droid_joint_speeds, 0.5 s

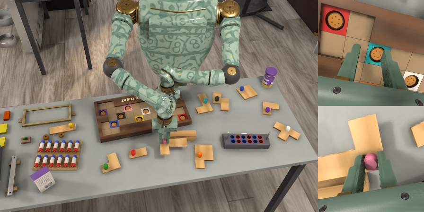R joints 77 14 -92 73 -140 87 33, 550 -55 938, 21 1 -98, 7 -100 0, 21. L joints 70 5 -94 102 93 -115 -29, 358 -36 936, 19 5 -98, 28 -96 0, 33. Torso joints 408. Base. Camera 1413 -74 2195, -65 -1 -76, -2 100 1

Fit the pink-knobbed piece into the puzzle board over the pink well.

[0.02, 0.56, -0.02, 1.04, -0.34, 0.55, 1.22, 0.83, -0.03, 0.70, 0.11, 0.43, 0.00, 0.08, -0.19, 0.66, 0.002, 0.000, 0.000, 0.000]
